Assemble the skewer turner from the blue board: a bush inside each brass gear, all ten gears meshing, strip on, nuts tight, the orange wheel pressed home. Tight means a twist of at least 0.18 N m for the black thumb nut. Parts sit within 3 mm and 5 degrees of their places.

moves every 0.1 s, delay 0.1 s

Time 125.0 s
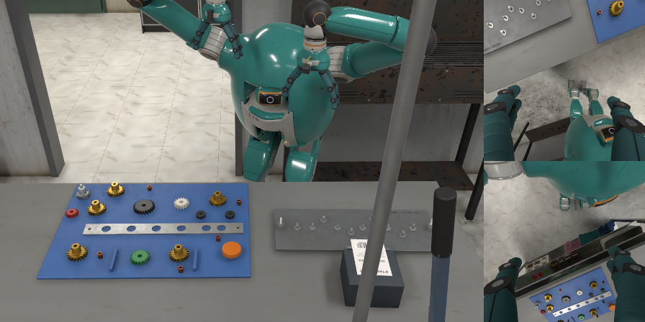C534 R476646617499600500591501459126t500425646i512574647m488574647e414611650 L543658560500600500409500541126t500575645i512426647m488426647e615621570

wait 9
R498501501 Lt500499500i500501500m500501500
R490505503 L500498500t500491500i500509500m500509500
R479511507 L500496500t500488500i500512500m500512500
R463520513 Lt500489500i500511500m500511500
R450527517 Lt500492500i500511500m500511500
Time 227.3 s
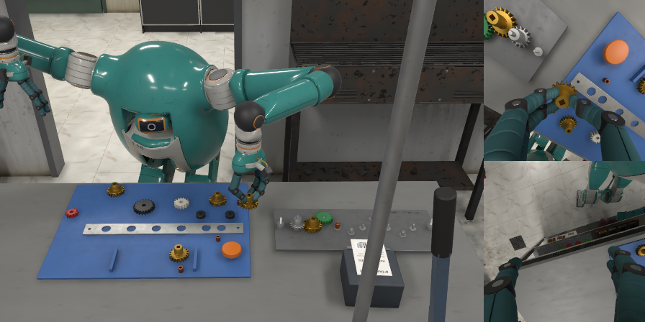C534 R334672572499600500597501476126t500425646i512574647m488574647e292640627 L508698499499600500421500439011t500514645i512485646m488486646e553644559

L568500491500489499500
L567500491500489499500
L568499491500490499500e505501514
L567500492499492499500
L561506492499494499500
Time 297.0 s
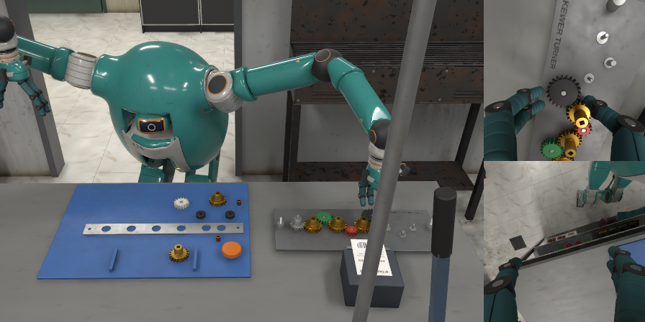C534 R334672572499600500597501476126t500425646i512574647m488574647e292640627 L583710503502600500518500402059t500539646i512462647m488463646e555639572

hold
L500499500
hold
Lt500498500i500502500m500501501
L500494499t500490500i500510500m500510501
L499486499t500488500i500512500m500512500
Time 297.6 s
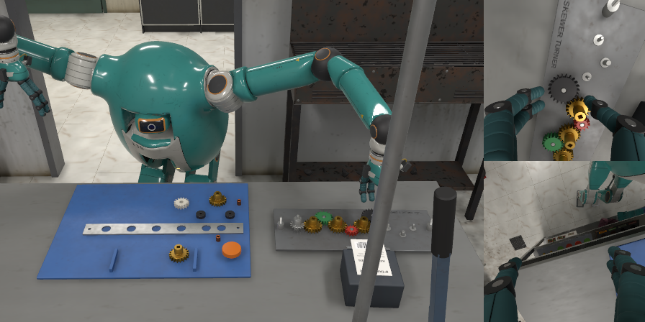C534 R334672572499600500597501476126t500425646i512574647m488574647e292640627 L583707502502600500518500402055t500536646i512464647m488464647e555639572

L486483497500506500500t500488500i500512500m500512500
L466483494500514500500t500487500i500512500m500513500
L450488492501523500500t500497500i500501500m500501500
L441495490501529501500t500495498i500504499m500504499
L438499489500532501500t500496500i500505500m500505500
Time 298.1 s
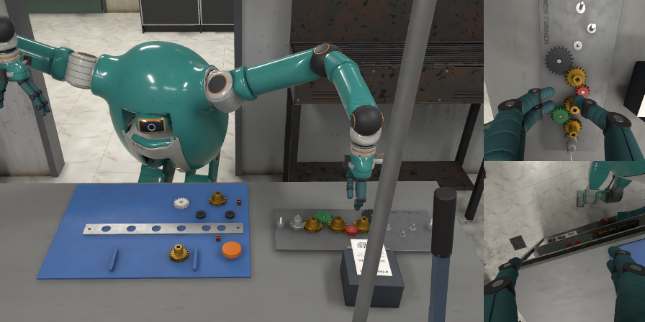C534 R334672572499600500597501476126t500425646i512574647m488574647e292640627 L564700499502600500487500401029t500523645i512476647m488477647e555637574

L437500488500534501500i500505500m500505500
L437500489500534501500i500504500m500504500
L438500489500534501500t500498499
L437500489501535501500t500499500i500502500
L438500488501534501500m500501500
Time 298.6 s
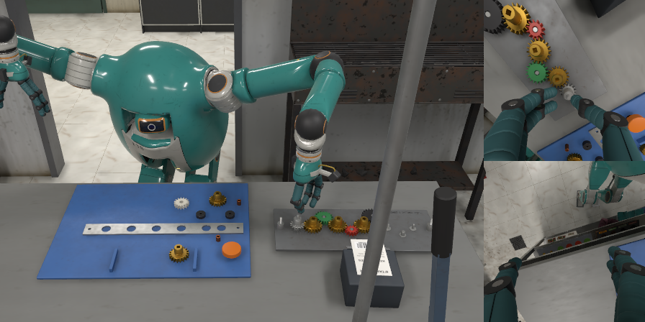C534 R334672572499600500597501476126t500425646i512574647m488574647e292640627 L530700493501600500430500429018t500518645i512482646m488482646e554642564

L438501488500534500500t500501500
L438500489500534500500e486517462
L438500489500534501500e480517458
L438499488500533501500e476519457
L442504489500528500500e472517459
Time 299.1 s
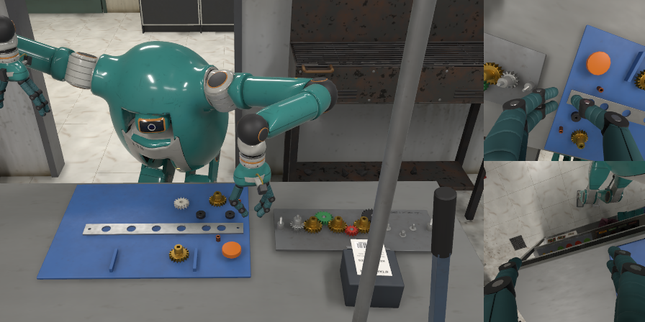C534 R334672572499600500597501476126t500425646i512574647m488574647e292640627 L496700486500600500401500485018t500518645i512483646m488483646e545652542

L446506490500523500500
L462511494500515500500
L483515497
L496513500
L500506500
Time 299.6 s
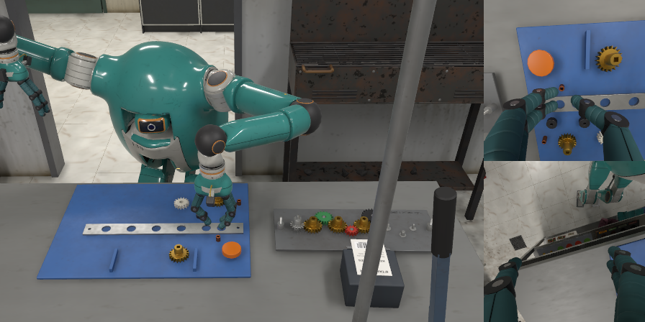C534 R334672572499600500597501476126t500425646i512574647m488574647e292640627 L480706483501600500400501508018t500519645i512483646m488483646e536658531

hold
hold
hold
hold
L501506501
L501513501
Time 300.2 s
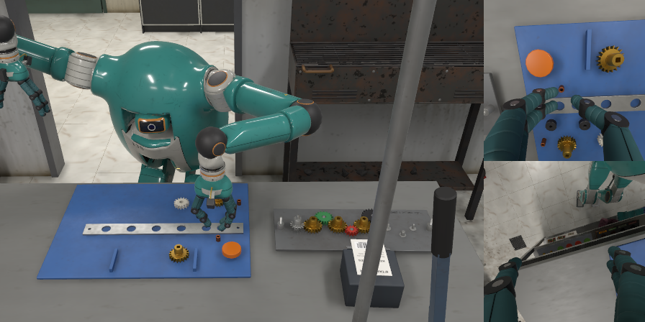C534 R334672572499600500597501476126t500425646i512574647m488574647e292640627 L480706483500600500400500507018t500519645i512483646m488483646e537658531

L502517501501500501500
L502518501
L501517500
L500515500
L500510500
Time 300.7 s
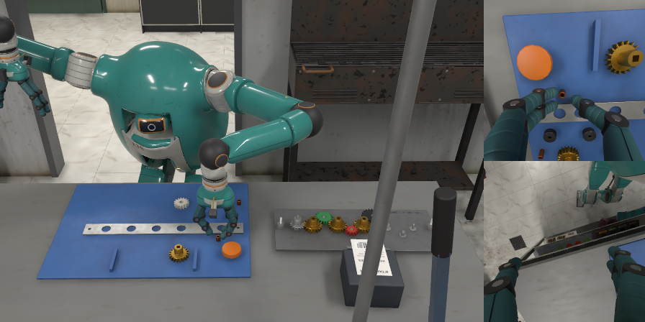C534 R334672572499600500597501476126t500425646i512574647m488574647e292640627 L480715484500600501400500507018t500519645i512483646m488483646e538661532

L500506500
L500503500
hold
hold
Lt500497500i500504500m500504500
Lt500496500i500505500m500505500
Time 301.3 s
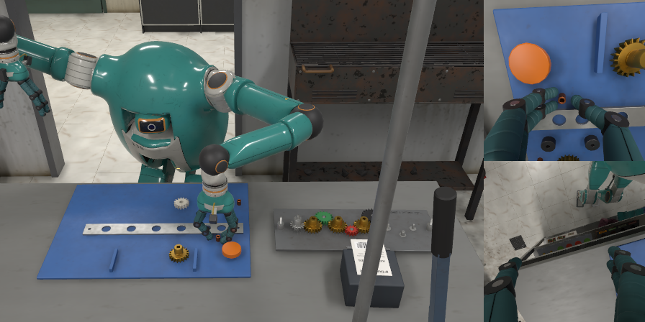C534 R334672572499600500597501476126t500425646i512574647m488574647e292640627 L480718484500600500400500507018t500518645i512483646m488483647e538662532

Lm500505500
Lt500496500i500505500m500505500
Lt500496500i500505500m500505500
Lt500496500i500505500m500505500
Lt500496500i500505500m500505500
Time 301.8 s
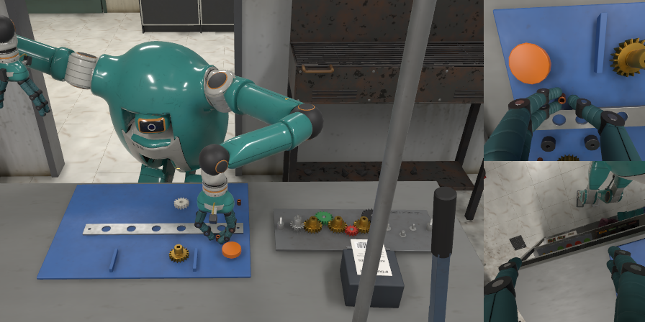C534 R334672572499600500597501476126t500425646i512574647m488574647e292640627 L480718484500600500400500507005t500512645i512490647m488490647e538662532

Lt500496500i500505500m500505500
Lt500499499i500502499m500501499
Lt500499499
hold
Li500501499m500499500
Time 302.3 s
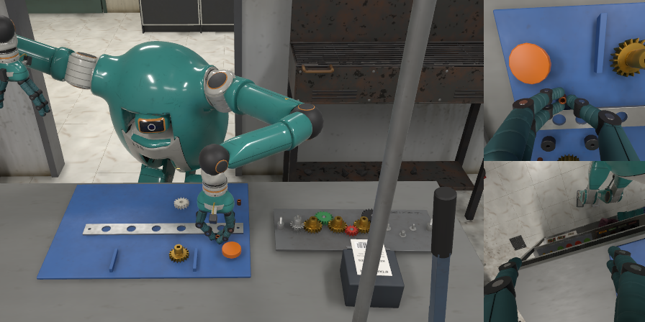C534 R334672572499600500597501476126t500425646i512574647m488574647e292640627 L480718484500600500400500507001t500511645i512492647m488493646e538662532

hold
Lm500501500
hold
L500499500
L500493500
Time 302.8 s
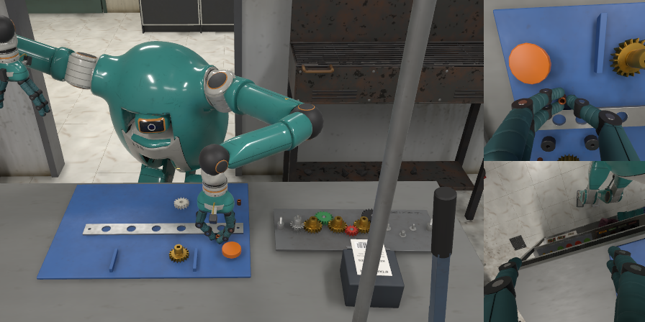C534 R334672572499600500597501476126t500425646i512574647m488574647e292640627 L480718484500600500400500507001t500511645i512492646m488493646e538662532

L500485500
L500474500
L500466500
L501469499
L500480500
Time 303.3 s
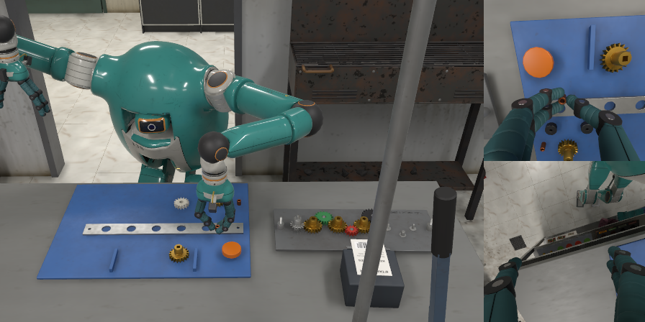C534 R334672572499600500597501476126t500425646i512574647m488574647e292640627 L480705484499600500400499507001t500511645i512492646m488493646e537658532

L500491500
hold
hold
L500500500
B499503500
B498509500
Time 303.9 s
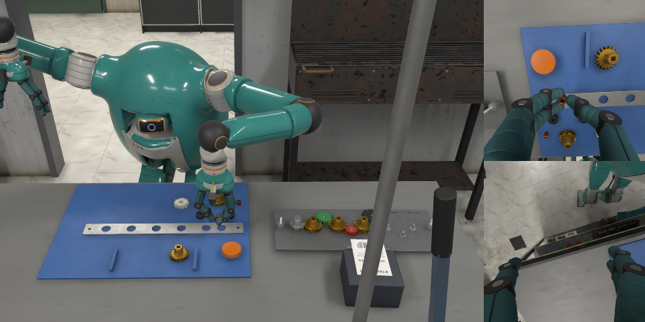C534 R334672572499600500597501476126t500425646i512574647m488574647e292640627 L480702484499600500400499507001t500511645i512492646m488493646e537657532

B496516500
B495522500
B493527499
B492530499
B492533500
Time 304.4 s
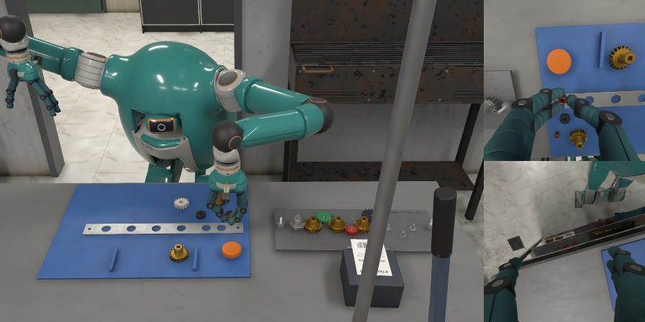C534 R345672572499600500597501475126t500425646i512574647m488574647e305640627 L491702484500600501400499508001t500511645i512492646m488493646e549657531

B492535500
B492536499
B491534499
B492531500
B493528500
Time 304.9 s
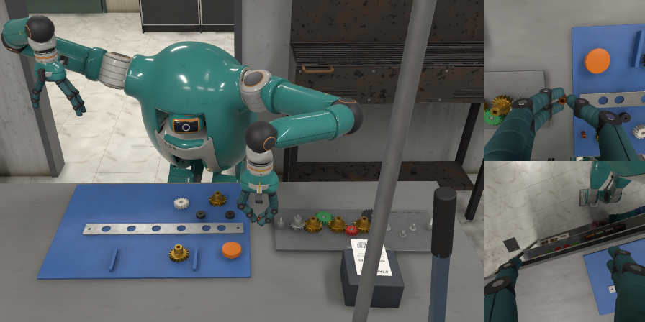C534 R364672572499600500597501475126t500425646i512574647m488574647e324640627 L510702483499600501400499508001t500511645i512492646m488493646e568657531

B494525500
B495519500
B497513500
B499507499
hold
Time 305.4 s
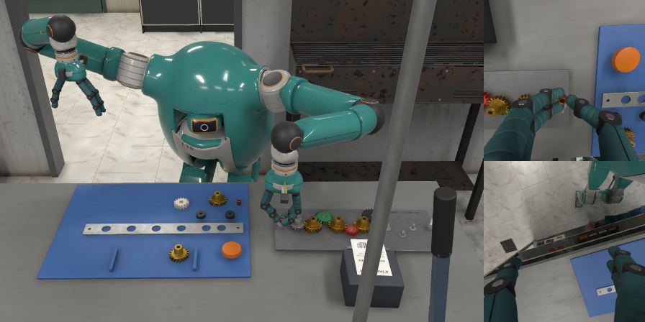C534 R375672572499600500597501475126t500425646i512574647m488574647e333640627 L521702483499600500400499508001t500511645i512492646m488493646e578657531

hold
hold
hold
hold
hold
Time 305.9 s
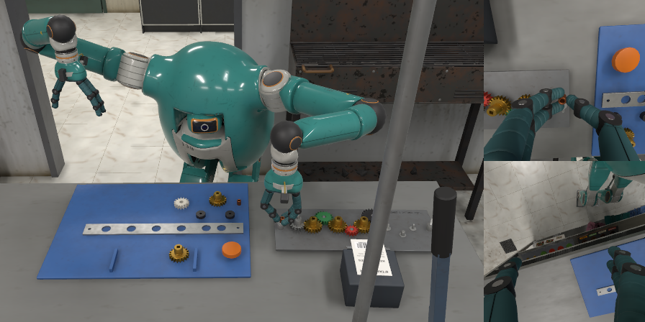C534 R375672572499600500597501475126t500425646i512574647m488574647e333640627 L521702483499600500400499508001t500511645i512492646m488493646e577657531

hold
L508499501500499500500
L519499503500498500500
L536499505500493500500
L550500507500489500500
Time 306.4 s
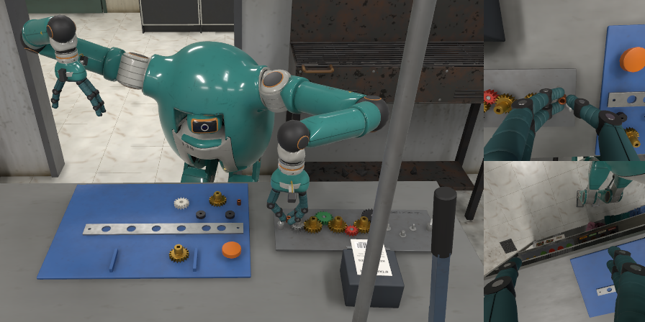C534 R375672572499600500597501475126t500425646i512574647m488574647e333640627 L529701484500600500400500503001t500511645i512492646m488493646e582655536

L560500509500486500500
L563500509500485500500
L564500509500484500500
L565500509500484499500
L565500509500484499500
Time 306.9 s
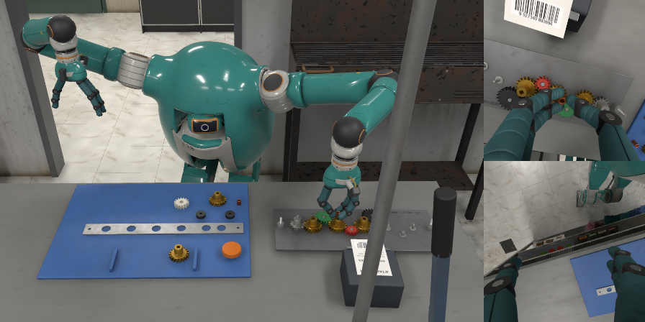C534 R375672572499600500597501475126t500425646i512574647m488574647e333640627 L563702489500600500403500475001t500511645i512492646m488493646e594645558

L565501509500484500500
L558508509500485500500
L549514507500487499500
L529518504500492499500
L510518502500496500500
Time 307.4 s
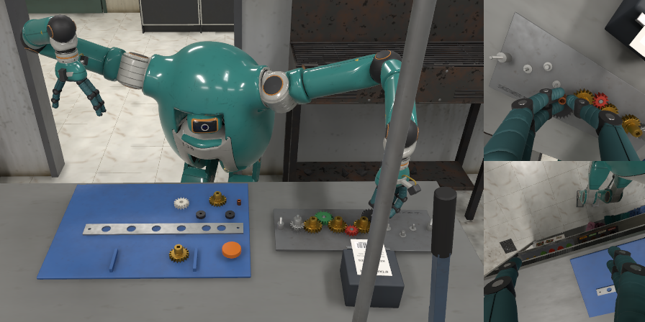C534 R375672572499600500597501475126t500425646i512574647m488574647e333640627 L591707493500600500412500453001t500511645i512492646m488493646e596639568

L500512500
hold
L499500500500500499500
hold
L500500500
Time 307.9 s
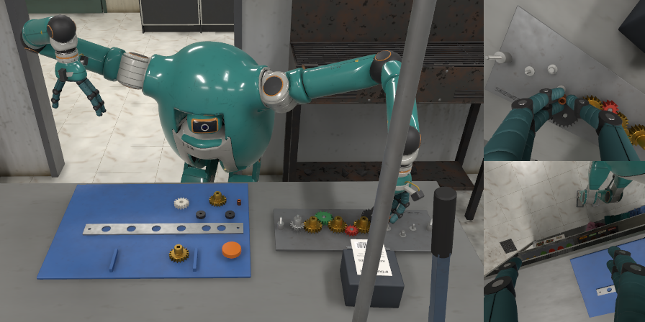C534 R375672572499600500597501475126t500425646i512574647m488574647e333640627 L591710493500600500413500451001t500511645i512492646m488493646e596639567

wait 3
L500501500
L501503500501500499500
L503505500502500498500
L503505499
L502505499
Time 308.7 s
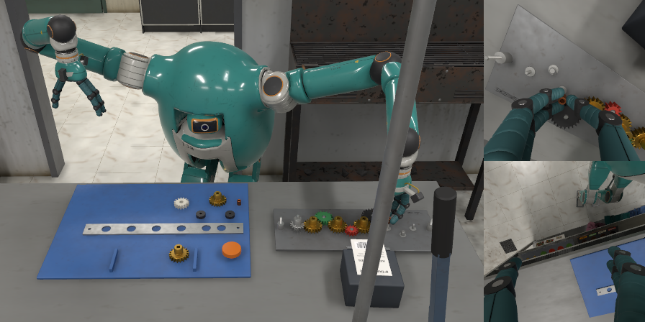C534 R375672572499600500597501475126t500425646i512574647m488574647e333640627 L592711493502600502413503451001t500511645i512492646m488493646e596640566

L500505500
L500506500
L500506500
L500506500
L500506501
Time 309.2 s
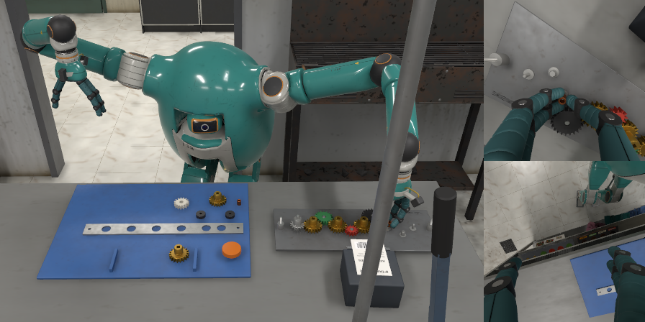C534 R375672572499600500597501475126t500425646i512574647m488574647e333640627 L592714493502600502413503451001t500511645i512492646m488493646e596641566

L500506501
hold
hold
L500500500
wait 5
Li500500499m500499500
Lt500504500i500495500m500495500
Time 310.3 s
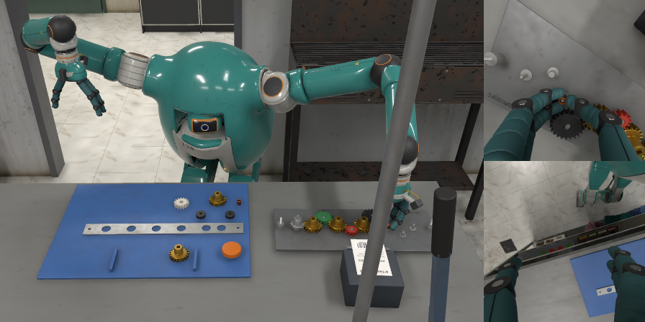C534 R375672572499600500597501475126t500425646i512574647m488574647e333640627 L592716493502600502413503451001t500511645i512492646m488493646e596641565

Lt500509501i500489501m500489501
Lt500511501i500488501m500487501
Lt500508500m500490500
Li500495500
hold
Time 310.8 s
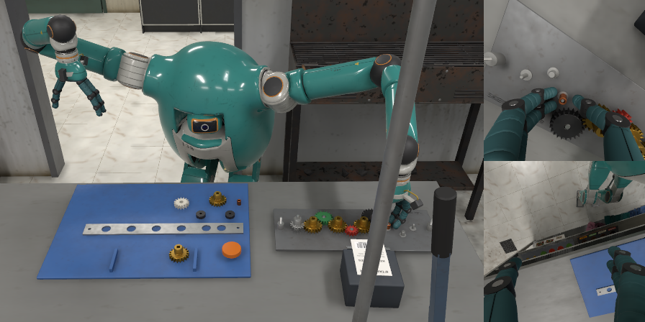C534 R375672572499600500597501475126t500425646i512574647m488574647e333640627 L592716493502600502413503451024t500522645i512480647m488480647e596641565

hold
L500496500
L500488500
L496476499
L486464497500498500500
L470464495500496500500
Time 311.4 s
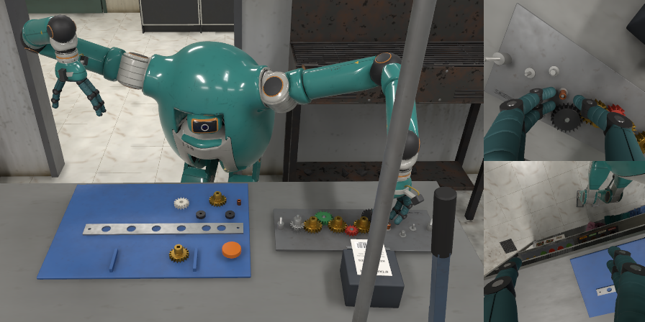C534 R375672572499600500597501475126t500425646i512574647m488574647e333640627 L590708493502600502413503451026t500522645i512479647m488479646e595640566

L450479491500495500500
L437493489500494500500
L434499488500493500500
L433500488500493501500
L432500488499492501500e482524457
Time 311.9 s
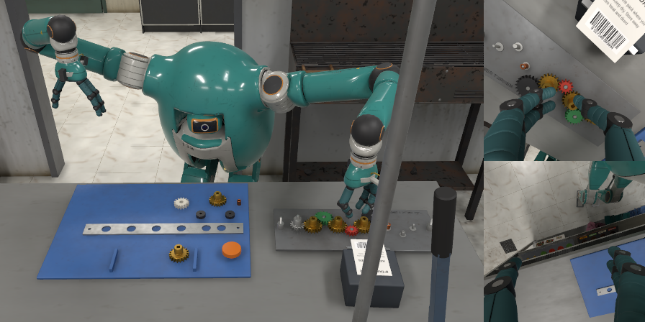C534 R375672572499600500597501475126t500425646i512574647m488574647e333640627 L561700488502600501419502442026t500522645i512479647m488479646e592649552

L434499489499492501500e477520458
L433499489499492501500
L434500488500492501500
L433500488500492501500
L433500488499493500500e454510461
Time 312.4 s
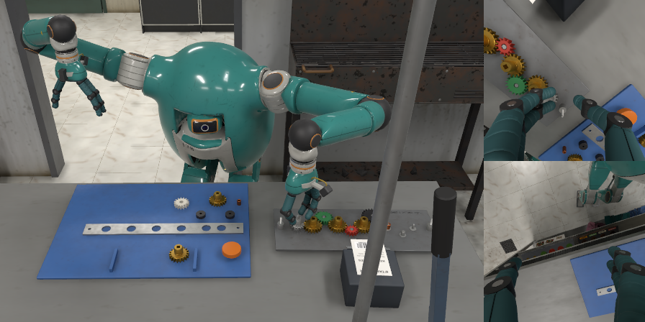C534 R375672572499600500597501475126t500425646i512574647m488574647e333641627 L524700481500600501428501430026t500522645i512479647m488479646e575660528

L434500488499493500500e452498467
L434499488499492501500
L434500489499492501500e447497475
L433501489499493501500e444493479
L433499488499493501500e441491484
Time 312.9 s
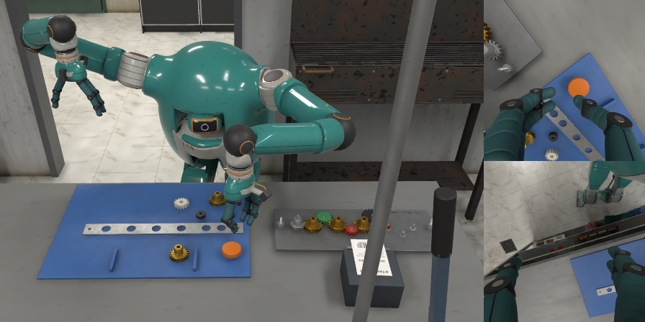C534 R375672572499600500597501475126t500425646i512574647m488574647e333640627 L488700475500600501439501421026t500522645i512479647m488479646e546658513

L435500488499494501500
L440503488499496501500
L453510491499497500500
L475515495
L493515498
